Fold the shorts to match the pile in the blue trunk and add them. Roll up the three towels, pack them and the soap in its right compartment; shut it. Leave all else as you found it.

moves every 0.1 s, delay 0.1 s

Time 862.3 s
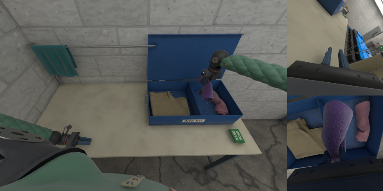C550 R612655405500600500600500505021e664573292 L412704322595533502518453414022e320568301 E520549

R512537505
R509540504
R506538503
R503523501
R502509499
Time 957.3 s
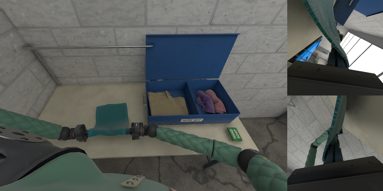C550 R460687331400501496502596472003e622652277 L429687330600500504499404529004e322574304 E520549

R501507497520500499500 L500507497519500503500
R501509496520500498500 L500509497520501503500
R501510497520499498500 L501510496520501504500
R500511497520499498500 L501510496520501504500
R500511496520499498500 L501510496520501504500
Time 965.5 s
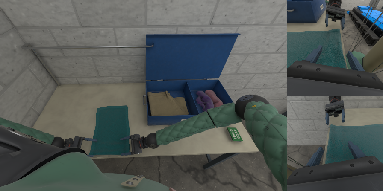C550 R464704313408539496488481597080e616607320 L423704311592539504496519402080e320568300 E520549

R500503498497502500500 L502504498497498500500e503506506
R499505498496502500500 L502505498496498500500e504508507
R498504499496501500500 L502505500496498500500e505508509
R499505499497501500500 L502505500496499500500e504505509
R500502499498501500500 L501502499e503504506
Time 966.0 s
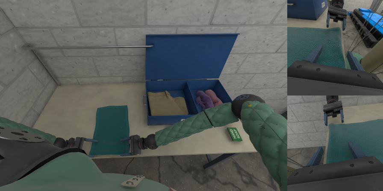C550 R463707313408539496490487599080e613607322 L423706311592539504499513401080e321570302 E520549

Le502503504
hold
hold
L500499499500499500500
hold
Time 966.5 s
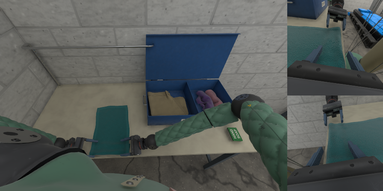C550 R463707313408539496491489599080e612607322 L424707311592539503499511401080e322570303 E520549

R499500498 L501501499
R499504498498501500500 L502504499498499500500e504506507
R498508498497502500500 L503507499497499500500e507509512
R498509499496502499500 L503509500496499500500e508510514
R498509499496501499500 L503509500496499500500e508511513
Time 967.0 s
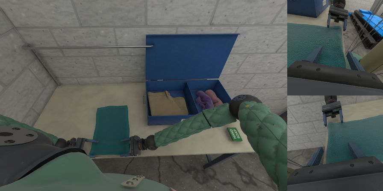C550 R463710313408539497493492599080e611609322 L424710311592539504500508400080e323572306 E520549

R499508500497501500500 L502509499496498500500e508510513
R499508499497501500500 L502508499e507508512
Le505504509
L500500498499500501500
R501500498500501500500 L501500498499500501500
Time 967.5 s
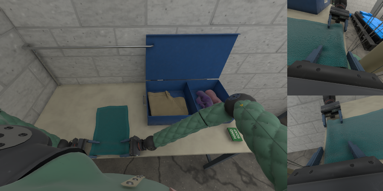C550 R462714313408539496494497600080e607609324 L425713312592538504502504400080e326576310 E520549

R500500498500501500494 L500500499500500501494
hold
R501499498500500499494 L500500499499500500494
R501499498499500499494 L501500498499500500494
R500500498499500500494
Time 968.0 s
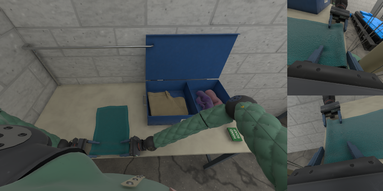C550 R462714313408539497495496600074e608610322 L425713312592538504503504400068e326576311 E520549

L500500498499500501494
R500500498500499499494
L500500498500500501494
R501500498500500499494
L500500498499500500494
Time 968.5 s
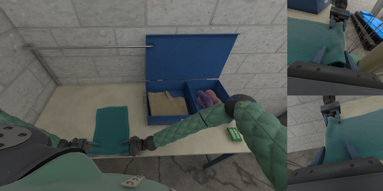C550 R462714314408539496494496600057e607609323 L425713312592539504503504400057e326576311 E520549

R501500497499500500494
L501500498499500501494
R500500498499500499494
L500501498500501501494
R501500498500500499494
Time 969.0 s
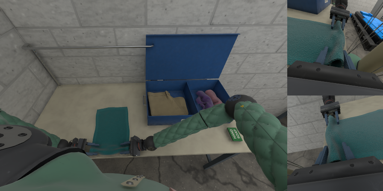C550 R462714314408539497495497600045e607610323 L425713312592539504503503400039e326576311 E520549

L500500498500500501494
R500500497500500500494
L500501498499500501494
R501500498499499499494
R501500498 L500501498499500500494
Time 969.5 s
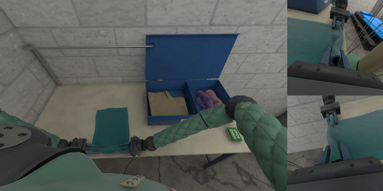C550 R462714313408538497495496600028e608610322 L425713312592539504503504400028e326576311 E520549

R500500498500500499494
L500501498500500501494
R501500498500500500494
L501501497500500501494
R501501498500500499494
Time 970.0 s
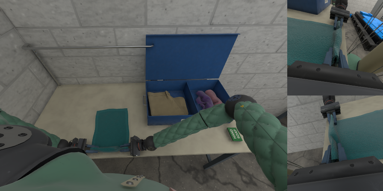C550 R461713314408538497495496600018e607610323 L425713312592538504503504400014e326576311 E520549

L500501498499501501495
R501501497499500499495
hold
R501501498
L500501498500500501496
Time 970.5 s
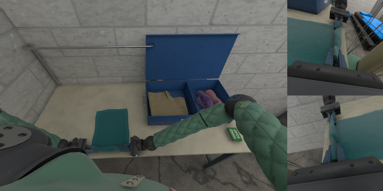C550 R461713314408538497495497600013e607610323 L425713312592538503502503400012e326576311 E520549

R501501498500500499495
R501501498500500499504
R501501498500500499504
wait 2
R501490500505498504500 L499489500505502497500
R501479501509496509500 L499479502510504492500
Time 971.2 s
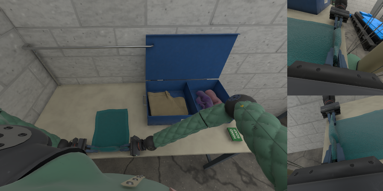C550 R461713314408538497495497600012e607610323 L425713312592538504503503400012e326576311 E520549

R500474504513495512500 L500475504513504490496
R500476505515495512500 L501477505515504490504
R500481507516496511500 L502481506517504490500
R499483507517497510500 L502484507518504491500
R499486507518497509500 L501486508519504493500
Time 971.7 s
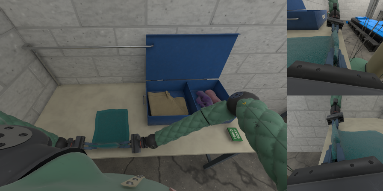C550 R462703316403523496490474596012e609606324 L425703314597523504498526403010e325574309 E520549

R500488507519497508500 L501487507519503494500
R501490506519497507500 L501489507520503495500
R500490506520498506500e499503499 L500490506520502495500
R500491506520498505500e499504499 L500491505520502496500
R500492505520498505500e504512492 L500492505520502496500
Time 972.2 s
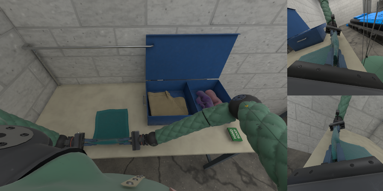C550 R461698320401511496491443581012e611609322 L425697319599511504497557418010e325574309 E520549

R501493505520498505500e509518486 L500493506521502497500
R501492505520499505500e507515488 L500493505521501497504
R501493505520499505500 L500493505521501497500
R500493505521499504500 L500493505521501498500
R500495505521500503500 L500494504521500498500
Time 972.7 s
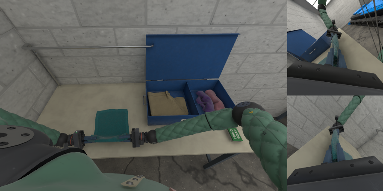C550 R461694324400504496495417556012e615615316 L425694322600503504499583444010e325575309 E520549

R501494504521500503500 L499494504521500499500
R501494503520500503500 L500494504520500499500
R501494503521500502500 L500494504521500500500
R501495503521500502500 L500495503521500500500
R501495503521500501500 L500495503522500501500
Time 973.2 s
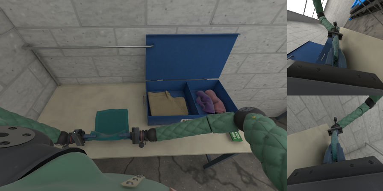C550 R460692326400500496499403523012e618619312 L425692325600500504501597477010e325574308 E520549

R501495503520500501500 L500495503521500501500
R501495503521500501500 L500495502521500501500
R500494503521500501500 L500495502520501501500
R500495503520500501500 L500494503521500501500
R501495503520500501500 L499494503521500501500
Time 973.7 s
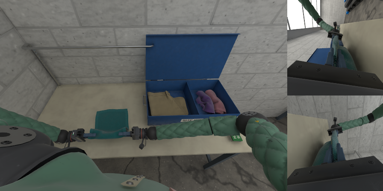C550 R460690328400500496500401485012e620623308 L425690327600500504500599514009e324573308 E520549

R501495502520500501500 L499495502521500501500
R501495502521500501500 L500495502521500501504
R501495502521500501500 L501495502521500501500
R501495503521500501500 L500495502521500501500
R501495502521500501500 L500495502521500501500
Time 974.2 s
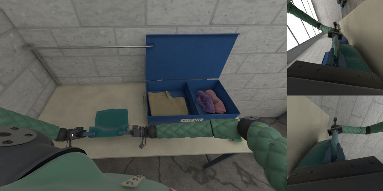C550 R460688330400500496502413451012e622626305 L425688329600500504498587549009e323572306 E520549

R501496502521500501500 L500496502521500501500
R501496502521500501500 L500496502521500501500
R501496502521500501500 L500496502521500501500
R501496501520500501500 L500496502520500501500
R501496500520500501500 L500496501520500501500
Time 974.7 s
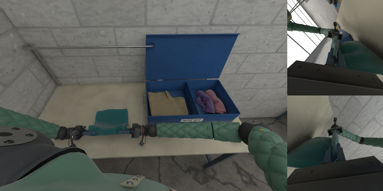C550 R460686332400500496503437422012e623630301 L424686331600500504497563578009e323571306 E520549

R501496500521500501500 L500496500521500501500
R500497501521500501500 L500497500521500501500
R500498500521500500500 L500497500521500501500
R501498500521500500500 L500498500521500501500
R501498499520500501500 L500498500521500501500
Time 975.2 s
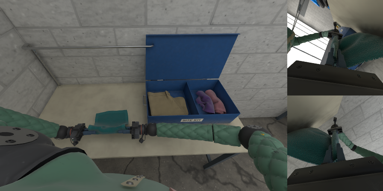C550 R460685333400500496504470405012e624633297 L424685332600500504496531595009e322570305 E520549

R501498499521500501500 L500498499521500501500
R501498499521500501500 L500498498521500501500e503502506
R501499499520500501504 L500499498521500501500
R501499499521500501504 L501499499522500501500
R501499498521501501500 L500499498521500501500
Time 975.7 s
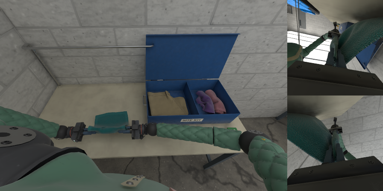C550 R460685333400500496504506400010e624637293 L424685332600500504496495600008e323570306 E520549

R501499497521501501500 L500499498521500501500
R501499497521500501500 L500499498521500501500
R501498498521500501500 L500499497521500501504
R501499498521500501500e496506495 L500499498521500501500
R501500497521500501500 L500499498521500501500
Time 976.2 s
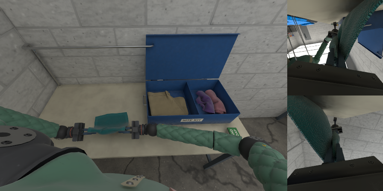C550 R460685333400500496504542409009e624642288 L424685331600500504496459591008e323570306 E520549

R501500498521500501500 L501499498521500501500
R501500497521500501504 L501500497521500501500
R502499497521500501500 L501499496521500501500
R501499497521501501500 L500499497521500501500
R501500497521501501500 L500500497521500501500
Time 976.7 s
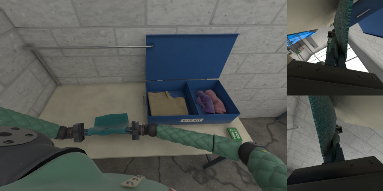C550 R460686332400500496503572430009e624646283 L424686331600500504497428570008e323571306 E520549

R501500497521500501500 L500500497521500501500
R501500497521500501500 L500500497521500501500
R501501497521500501500 L500501497521500501500
R501502497521500500500 L501502497521500501500
R501504497521500500500 L501504497521500501500
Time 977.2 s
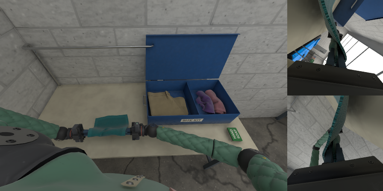C550 R460687331400500496501592461009e623652277 L424687330600500504499408539008e323571306 E520549

R501505498521500500500 L500506497521500502500
R501508496521500499500 L500508496521501503500
R501509496521500498500 L500509496520501503500
R501509496521500498500 L501509496520501504500
R501510496520499498500 L500510497520500504500
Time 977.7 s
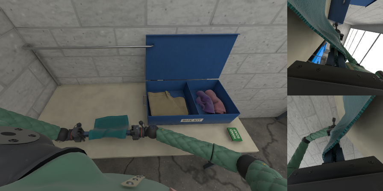C550 R460691330400503496503600498009e621656272 L424691329600502503502400503008e323574306 E520549

R501511496520499498500 L500510496520501504504
R501511496520499498500 L500511496520501504500
R501510496520499498500 L501510495520501504500
R501510495520498497500 L501510495520502505500
R501509495520498496500 L501509495520502505500
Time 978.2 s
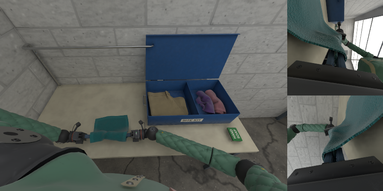C550 R460697329400508496506594533008e620659268 L424697327600508504509406468007e324576307 E520549

R501509494520498496500e499499505 L500509494519502506500
R501510493520497495500e500498505 L500510492519503506500
R501510492520497495500e500497507 L500510492519503507500
R501509492520497494500e501494509 L501510491519504508500
R501510491519496493500e502492511 L501510491518504509500
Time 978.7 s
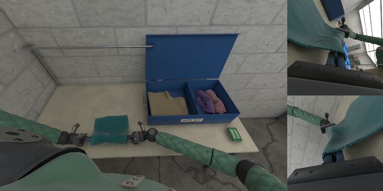C550 R460702326402517496511576564008e620658268 L425702325598517504515424437007e324577306 E520549

R502510490518495492500e502490514 L500510490518504509500
R502510490518495492500e503488518 L500510490518505509500
R502509491517495493504e502486520 L500509490517505509500
R501506494511497496500 L500505494510503505500
R501501497
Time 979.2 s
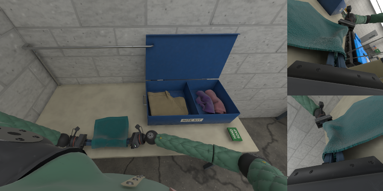C550 R461708322405531496513551585008e623653275 L425708320595531504520450416007e323576305 E520549

hold
hold
hold
hold
R501499499501500499490 L500499500500500501510
L500500502500500501514
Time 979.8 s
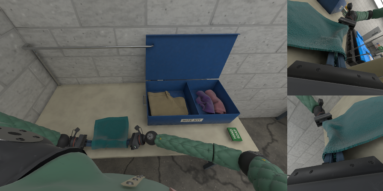C550 R461709322405532496513548587008e623652276 L424709320595532504519452414007e323576305 E520549

L499500503
L498500502501500500500
L493498500
L488497499
L485496498
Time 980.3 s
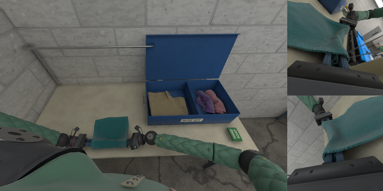C550 R461709322406533497513547587007e623651277 L422709321594533504520453414021e323576305 E520549

L484495498
L484495498
L484495499
L484495498
L484495498
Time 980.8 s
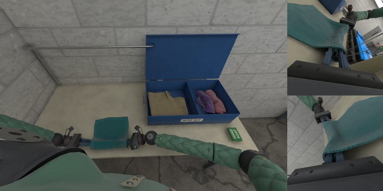C550 R461709322406533497513547587007e624652277 L414708321594533504520453414021e322572303 E520549

L484495498
L488494498
L503491495500500504500
L520487493500500507500
L528486492500500508500
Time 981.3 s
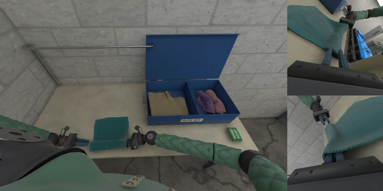C550 R461709322406533496513547587007e624652277 L411705320593536504521453414021e321567302 E520549

L528489493500500508500
L527493495500500506500
L524499497500500503500
L521504498
L518508499500500501500
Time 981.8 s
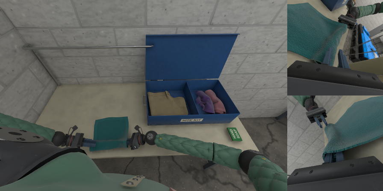C549 R461709322406533497513547587007e623652277 L423702318589545504526455414021e320564301 E520549

L514511499
L509513499
L506514499
R500498498500500501510 L504514498e506515509
R500499500500500500503 L502509498
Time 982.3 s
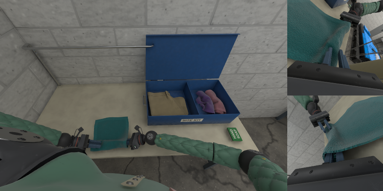C550 R461709322406533496513547587007e623651277 L429709318589545504526456414021e322572304 E520549

R501501501500500500514 L501503499500500500500
R501500503
R502501502
R508498502
R516497500
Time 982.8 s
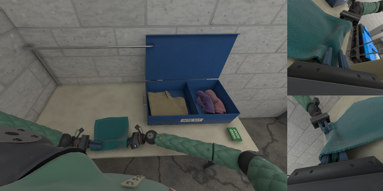C549 R461710323405532496513548587021e623652276 L429710318589545504526456414020e323574306 E520549

R519495500
R520494500 L501501499
R519494500
R520494500
R520495500
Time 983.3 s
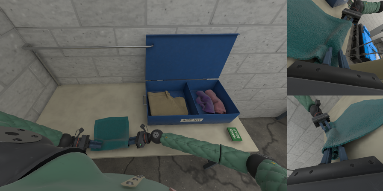C549 R471708324405532496513547587021e629650272 L429710318589545504526456414020e323573306 E520549

R519495499
R519495499
R517494500
R512496500
hold
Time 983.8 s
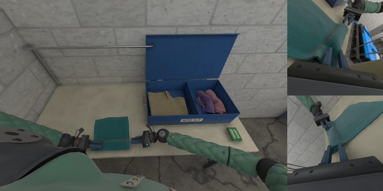C549 R480706324405532497513547587021e636648268 L429710318589545504526456414020e322574306 E520549

hold
R500499499
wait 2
R501490497494502500500 L495492497498499501500
R501481495487504499500 L490484496496498501500
R501478496478508498500 L486479495492496500500
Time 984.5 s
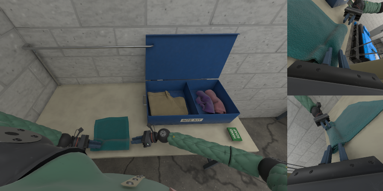C550 R480703323405532496515552584021e637647268 L427708318589545504527454415021e322572305 E520549

R500482497470511497500 L487478496488494499500
R500486498465513496500e505466537 L487480497482491498500
R501489499462514496500e502463541 L487483499477489497500
R501491499459515496500e499465538 L489485501471486495500
R500494498457516496500e496470533 L491487502467485494500
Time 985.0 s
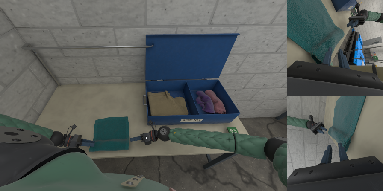C550 R480696323407536497532587537021e642631283 L421699317590543503536431437021e319562300 E520549

R500495498456517497500e495476527 L493489501462483494500
R499497497456517498500e493482522 L494492501460482495500
R497497497457517498500 L496494500457482496500
R496497497456518498500 L498496500454481497500
R495498497457518498500 L500498499453481498500
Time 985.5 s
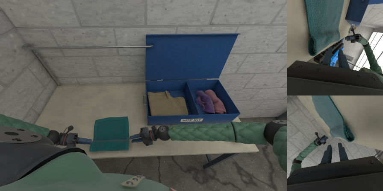C550 R480695322407538496535582455021e640618296 L417695318593537503537408510021e318559299 E520549

R495499496458517499500 L501498500454481498500
R495498498459516499500 L500497500454481498500
R495499497459516498500 L500498499454481498500
R493498498458517498500 L500498499452481498500
R493499497457517498500 L501498499452481498500
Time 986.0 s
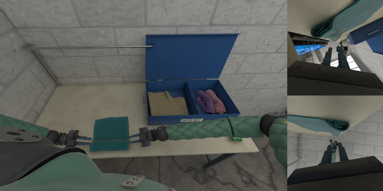C550 R477694321407538496513524404021e637613303 L417694318593537504517449585021e318558299 E520549

R494499498458517499500 L500498499453481499500
R494498498458517499500 L500499498453481499500
R494499498458517498500 L501499498454481498500
R494499499458517498500 L501499499453481498500
R493498499459516498500 L501498499453481498500
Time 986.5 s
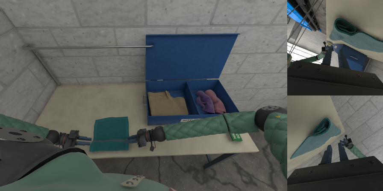C550 R473694321407538497483450415021e632610308 L417694318593537504484530594021e318558299 E520549

R493498498458517499500 L501499499452481498500
R493499498459517499500 L501499499454481498500
R493499498459516498500 L502499499454481498500
R493498499458516498500 L502498498453481498500
R494499499459517498514 L501498498453481498509
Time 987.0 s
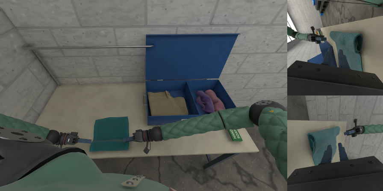C550 R469694321407538496464409480021e627608313 L417694318593537504463588531021e319558299 E520549

R494500498457518498500 L502499499452481498500
R494499498458517498540 L503499499454481499540
R495500499458517498540e483489515 L505500499454481499540
R495502499458518498540e483489515 L506501499454481499540
R494503498458518498523e480489516 L508503499455481499526
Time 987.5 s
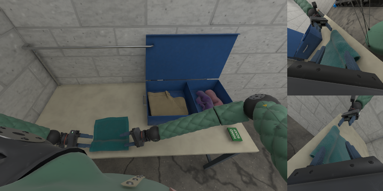C550 R466695320408538496467426559075e622604318 L419695318592538504471577444072e319558299 E520549

R494505498461516497500e476487518 L508505499458482500500
R494510498465514498500e473489518 L508509499462484499500
R495513499472512499500e471490518 L507513499468487499500
R497511498483508499500 L505511498480492499500
R499505498493504499500 L503506498491496500500e503509507
